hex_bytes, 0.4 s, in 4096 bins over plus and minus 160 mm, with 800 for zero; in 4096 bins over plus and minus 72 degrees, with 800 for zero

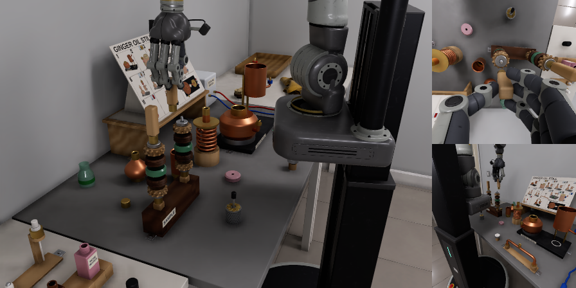R -119 318 1033, -4 100 -8, -37 -9 -93, 20, tips 0 -20 175, 30 12 176, 0 23 179, -30 12 176. Base. Camera 1477, 0 44 90, 100 0 0

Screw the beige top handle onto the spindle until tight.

8707EC81C7F680A7FDF828007EC809800800800800800800800800800800800800
